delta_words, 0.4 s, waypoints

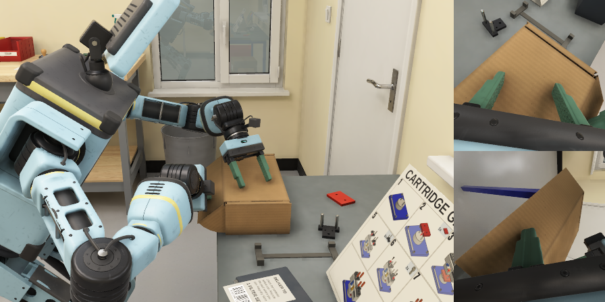R -56 542 1056, 25 59 76, -3 -78 62, 0. L 73 510 1086, 34 72 -60, -87 0 -49, 75. Base. Camera 616, 0 36 93, 100 0 0

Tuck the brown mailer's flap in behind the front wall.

R right 21 down 28 near 1 tipaway 13 cw 7 tipright 3 L left 1 down 15 tipaway 1 tipleft 1 close 1 B500500500
